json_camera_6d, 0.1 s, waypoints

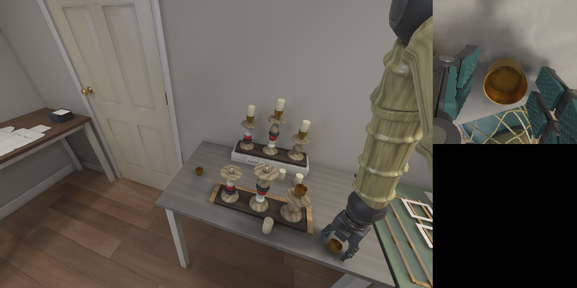R 429 362 630, 1 82 57, 54 48 -69, 62. Base. Camera 695, 0 -82 -58
{"arm": {"position": [0.429, 0.362, 0.630], "rotation": [0.843, -0.314, 0.437, 0.539, 0.480, -0.693], "gripper": 0.062}, "base": [0.000, 0.000, 0.000]}

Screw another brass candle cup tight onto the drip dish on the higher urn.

{"arm": {"position": [0.428, 0.362, 0.630], "rotation": [0.837, -0.315, 0.447, 0.547, 0.479, -0.687], "gripper": 0.022}, "base": [0.000, 0.000, 0.001]}
